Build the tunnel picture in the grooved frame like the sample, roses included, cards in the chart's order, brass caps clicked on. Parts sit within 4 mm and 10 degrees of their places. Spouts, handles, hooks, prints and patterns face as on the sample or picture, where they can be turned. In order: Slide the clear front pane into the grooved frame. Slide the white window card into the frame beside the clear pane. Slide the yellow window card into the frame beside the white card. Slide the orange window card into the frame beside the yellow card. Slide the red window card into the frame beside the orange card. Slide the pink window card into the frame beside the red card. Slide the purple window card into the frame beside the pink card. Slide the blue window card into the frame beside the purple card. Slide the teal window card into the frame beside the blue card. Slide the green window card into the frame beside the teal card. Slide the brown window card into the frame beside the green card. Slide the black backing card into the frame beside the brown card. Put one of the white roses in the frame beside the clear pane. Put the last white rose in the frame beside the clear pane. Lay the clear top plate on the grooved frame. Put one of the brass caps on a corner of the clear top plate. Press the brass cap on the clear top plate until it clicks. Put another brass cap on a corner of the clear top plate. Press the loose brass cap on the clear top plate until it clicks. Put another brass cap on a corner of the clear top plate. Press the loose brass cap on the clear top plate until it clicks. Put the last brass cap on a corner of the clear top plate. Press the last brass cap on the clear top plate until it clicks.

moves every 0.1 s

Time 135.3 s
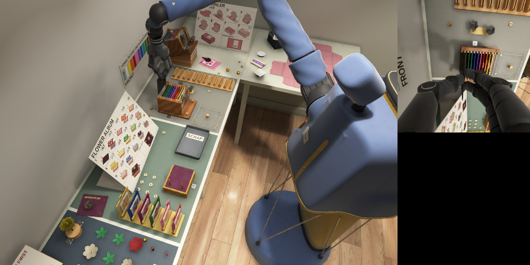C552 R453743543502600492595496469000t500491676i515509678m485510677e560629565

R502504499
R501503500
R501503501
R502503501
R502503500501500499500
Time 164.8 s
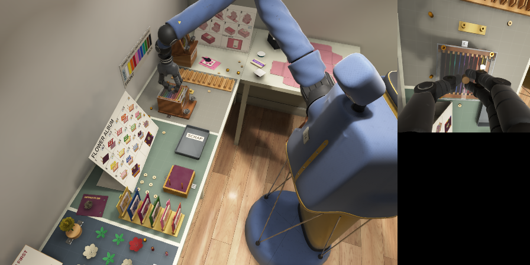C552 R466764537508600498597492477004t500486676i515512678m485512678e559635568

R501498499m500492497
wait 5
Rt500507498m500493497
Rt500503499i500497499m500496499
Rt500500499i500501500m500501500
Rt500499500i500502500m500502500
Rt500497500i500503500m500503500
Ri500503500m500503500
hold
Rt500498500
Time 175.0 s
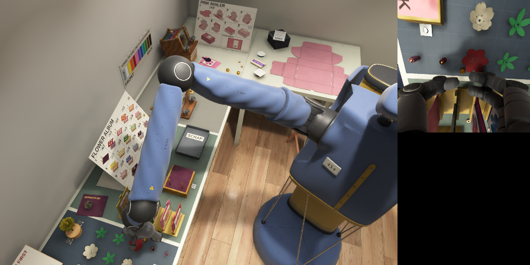C552 R447790350498599511404495529017t500480659i515519660m485519660e486648428

R506501509
R504506507502500500500
R502510505502500500500
R501510501
R501509499
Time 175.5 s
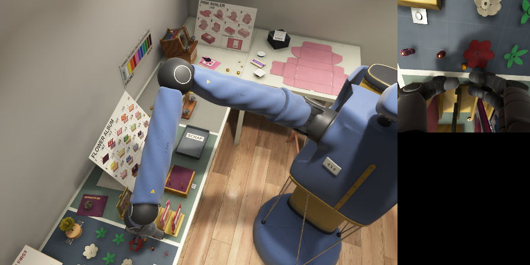C552 R448794353499599515404495529017t500480659i515519660m485519660e486649426

R501506499
R501503498499500500500
R501501496498500501500
R500499493497500501500
R499498491497500501500e496508502
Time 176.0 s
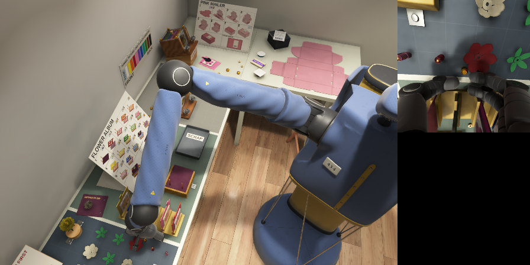C552 R448796352498599513405495529017t500480659i515519660m485519660e485651427

R498499489497500501500i500500501
R497499488
R497499487499498500500
R498499487
R499501488
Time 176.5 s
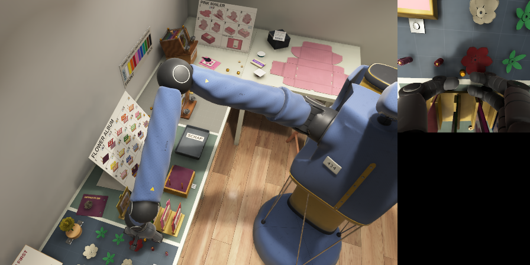C552 R447796351497599510405494531018t500479659i515520658m485519660e484652428

hold
Ri500499503
Ri500498503
Ri500497504
R504504499502498498500
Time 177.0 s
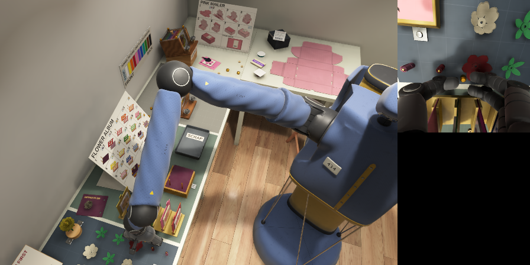C552 R446796347497599510405494530018t500479659i515521660m485519660e485652426

R507502504502498498500
R508500508503498498500i500496502
R508498512i500494501
R507496511
R505494508502501499500i500495501
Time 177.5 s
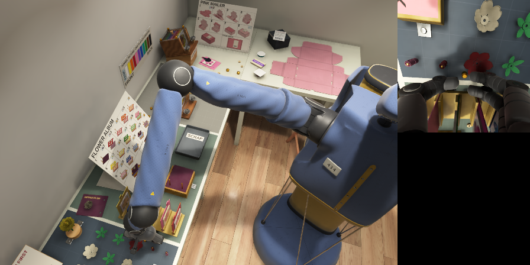C552 R448794349498599512404494528016t500479659i515518660m485519660e486650426

R501490501500501499500
R499487495499500500500i500501500
R500490496i500502499
Ri500503499
Ri500502499
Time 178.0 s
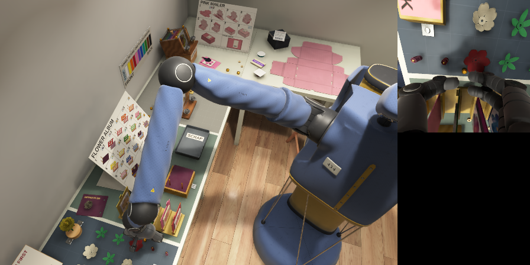C552 R448790349498599512404495528016t500479659i515518661m485519660e487647427

hold
hold
hold
R498493498500499504500t500492500i500508500m500508500
R495489495500497507500t500484501i500517502m500517502
R493488493500496510500t500483505i500518506m500518506e503495494
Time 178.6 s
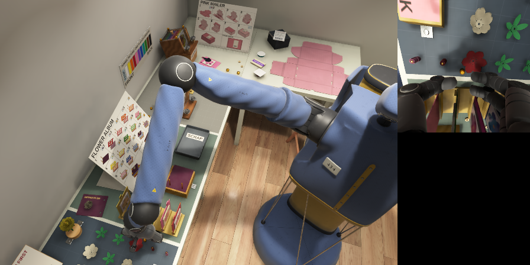C552 R446788348493599512404490526031t500472659i515526661m485526661e488645426

R491490492500496511500e502497493
R490493492500495511500e499504495
R491497493500495510500e495510499
R494499495500497508500e495510499
R497499497500499505500
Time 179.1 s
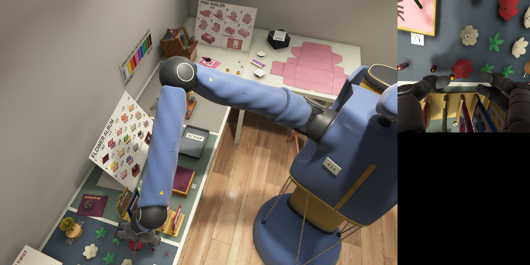C552 R440786344475596511406473519055t500461664i515538666m485538666e488646425

R500499499500499503500
R501499499t500499501
R502499500500500500500t500499501
hold
hold
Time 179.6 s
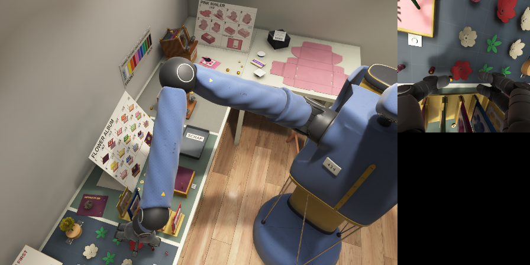C552 R440786344473596511406471518055t500460665i515538666m485538666e488646424

R497498501499500497500t500498503i500505506m500504506
R493497501499500495500t500490511i500508510m500507510
R493498501t500490511
R497499501i500507506m500507506
R499498500500500500500
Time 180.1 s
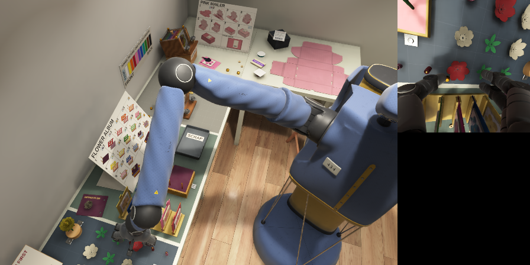C552 R437786344477597510405476519077t500449676i515549677m485548677e487647425

hold
Rt500499500
hold
hold
R501501500
R501503500
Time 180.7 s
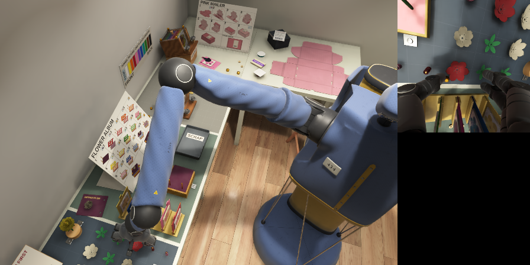C552 R437787344477597510405476519079t500448677i515550678m485550678e487647425

R501504500
R502504501
R502504501
R501504500
R501504500
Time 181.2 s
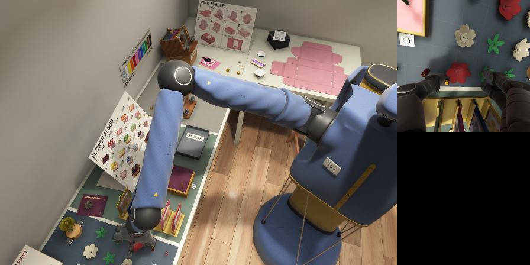C552 R437790344477597510405476519080t500448677i515550678m485550678e486649424

R501504500
R501504500
R501498500
hold
hold
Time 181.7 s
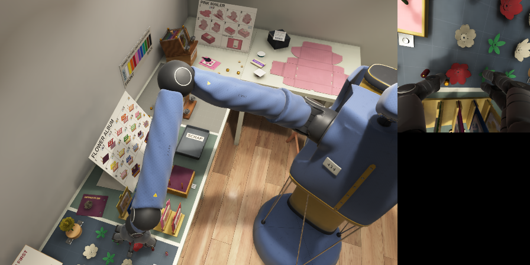C552 R437790344478597510405476519079t500448677i515550678m485550678e486649424

hold
hold
hold
R501498500
R500497502
R499497503
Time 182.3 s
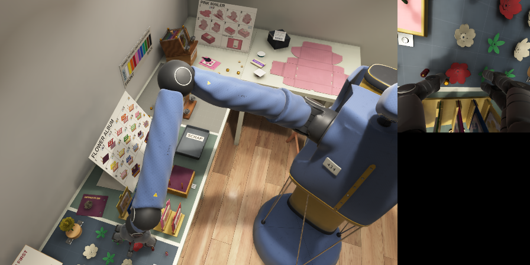C552 R437790345477597510405476519079t500448677i515550678m485550678e486649424

R498497505
R499497505
R500498505
R500498505
R499498505
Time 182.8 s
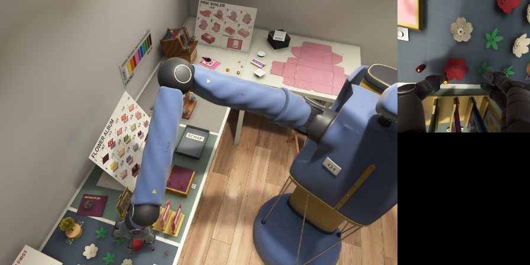C552 R436790347477597510405476519079t500448677i515550678m485550678e486649427

R500498506
R500498506
R500498506
R500499505
R499499505
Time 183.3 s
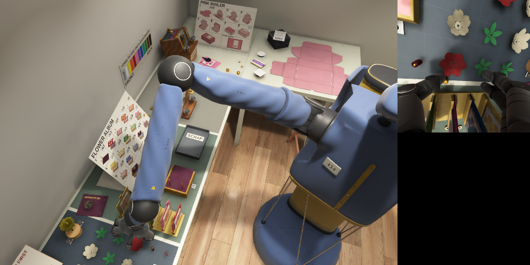C552 R435790350477597510405476519079t500448677i515550678m485550678e486648429

R499499505
R498498505
R499498504t500501500
R500498502
hold
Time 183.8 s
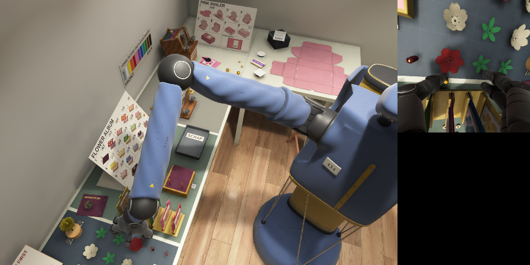C552 R434790352477597510405476519079t500449677i515550678m485550678e486648431

hold
hold
R502494499
R503490498t500504499i500496500m500496499
R503486499t500510490i500488488m500488487e500500503
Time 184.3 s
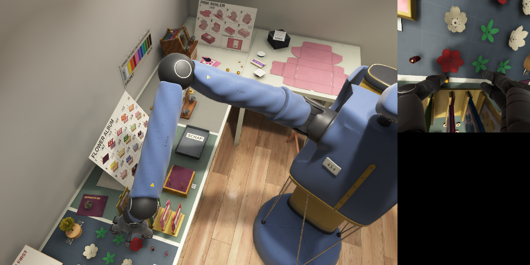C552 R434787352477597510405476519074t500451676i515548677m485548677e486647431

R502484500t500512486i500488487m500488486
R505488503501500498500t500512485i500488485m500488486
R510493503502500495500t500510490i500489491m500489492
R512498504503500494500t500506495i500489495m500489496
R511499504503500494500i500491499m500490499
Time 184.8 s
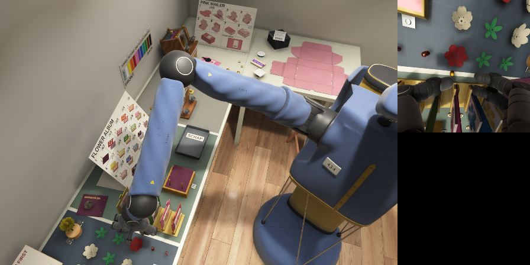C552 R438784353484598513403482518036t500468658i515528660m485527660e487646432

R511500505503500494500t500502500i500490500m500495500
R511501505502500494500t500505500i500495500m500495500
R511503504502500495500t500506501i500495500m500495500
R510504504502499496500t500506500
R507505502502499497500t500504500
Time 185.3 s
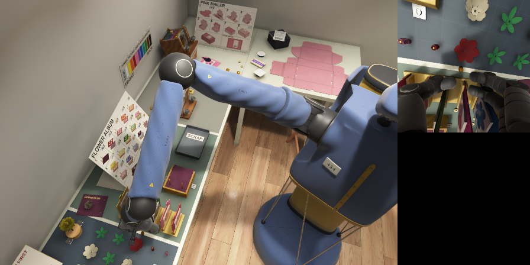C552 R443786355493598516402490516022t500475659i515520660m485520660e487646430

R504505501501500498500t500504500
R503505501t500504500
R502503501t500501499i500498499m500498499
R502501500t500502500i500499500m500499500
Ri500501500m500501500
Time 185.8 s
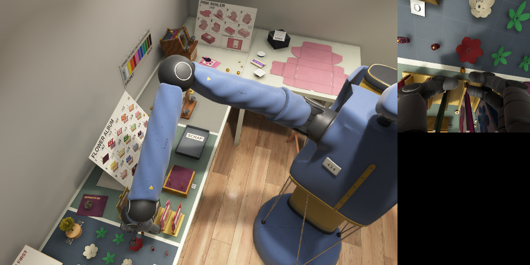C552 R444789356494598517402491517017t500479658i515518660m485518660e486648429

R501499500i500501500m500501500
hold
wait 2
R502499500
R502502500
R501504500
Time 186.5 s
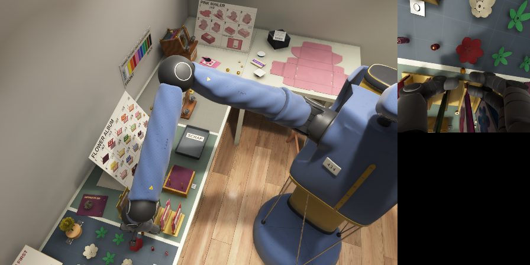C552 R444789356494598517402491517017t500479659i515519660m485519660e486648429

R501504500
R501504500
R502504501e495509498
R501504501e495509499
R501504501e496508498
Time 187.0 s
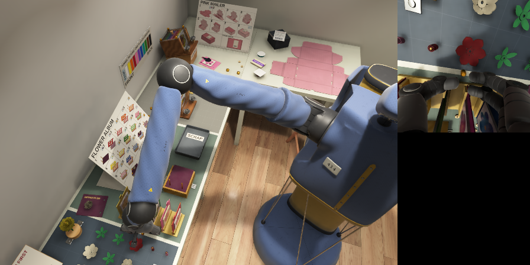C552 R443793356494598517402491517017t500479659i515519660m485519660e485650428

R501504500
R502504500
R501504500
R501504500
R501504500
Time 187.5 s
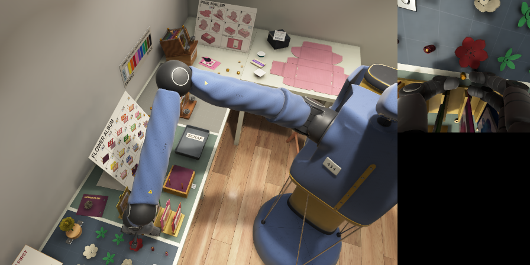C552 R443796356494598517402491517017t500479659i515519660m485519660e484652427

R502504500
R502504500
R501503500
R501503500
R501498500
